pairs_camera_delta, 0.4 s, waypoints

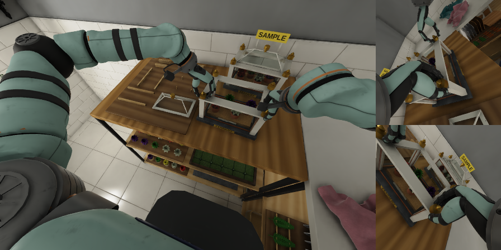R 252 -37 421, 6 56 83, 24 -81 53, 23, tips 13 22 104, 18 58 106, 3 57 105. L 55 -114 487, 4 55 83, -99 -6 9, 21, tips 12 -24 105, 20 -58 105, 6 -57 105. Base. Head 20 47. Camera 494, -6 -55 -83

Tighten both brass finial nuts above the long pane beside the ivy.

R: position x=+1 y=+0 z=+0 rotation rx=-0.1 ry=-6.9 rz=-10.5 grip=-4 thumb thumb_x=+0 thumb_y=+3 thumb_z=+0 index index_x=+0 index_y=-2 index_z=-1 middle middle_x=+0 middle_y=+1 middle_z=+0 | L: position x=+0 y=+1 z=+0 rotation rx=-0.8 ry=-5.9 rz=-10.9 grip=-18 thumb thumb_x=+2 thumb_y=-18 thumb_z=-6 index index_x=-2 index_y=+7 index_z=-1 middle middle_x=-1 middle_y=+7 middle_z=-2 | base forward=+0 left=+0 turn_left=+0.0 | head pan=-0.1 tilt=+0.0
